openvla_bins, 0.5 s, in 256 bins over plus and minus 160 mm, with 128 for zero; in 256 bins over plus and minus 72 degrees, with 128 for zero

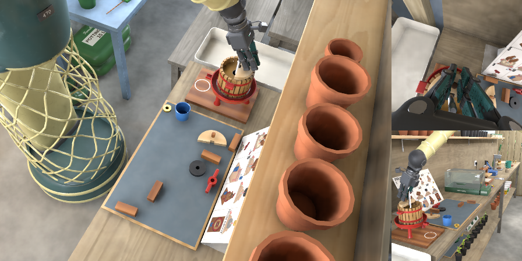R 192 -233 1104, 38 65 66, -40 76 -51, 13. Base. Camera 1010, 8 -53 -84

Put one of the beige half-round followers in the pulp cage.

127 136 141 128 128 128 1 128 128 128
